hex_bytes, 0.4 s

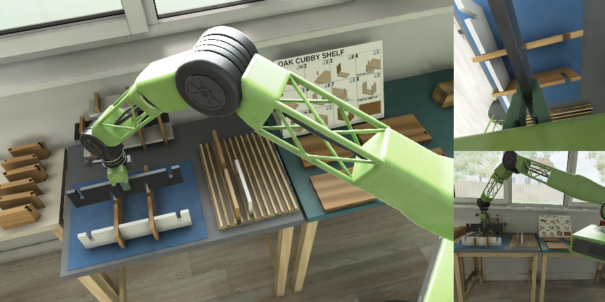R -377 951 676, 0 100 0, -24 0 97, 12. Base. Camera 1099, -5 76 65, 100 7 0

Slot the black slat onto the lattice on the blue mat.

8307FD89A7FB7FC838FFF800800800
